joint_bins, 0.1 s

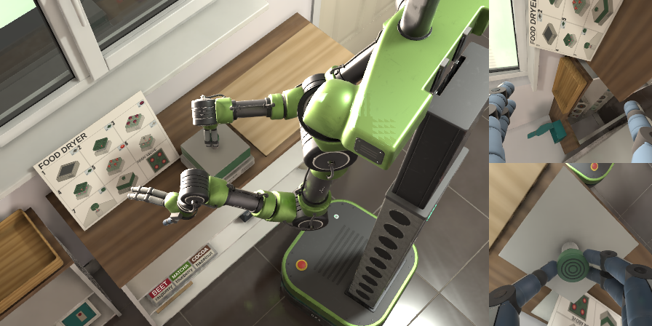R joints -44 33 63 -37 -100 -86, 533 138 182, -3 4 -100, -57 82 5, 27, tips 0 -21 144, 12 23 146, -12 23 146. L joints 39 -2 129 0 -109 -21, 467 488 320, 78 32 -54, -54 -9 -83, 126, tips 0 75 145, 12 -74 147, -12 -74 147. Torso joints 701. Camera -195 824 1763, 32 -37 -87, -80 -59 -5

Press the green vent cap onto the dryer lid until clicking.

127 128 124 127 130 130 25 128 128 128 128 128 128 128 128 128 128 128 128 128 128 128 255 128 128 128 128 128 128 128 128 128 128
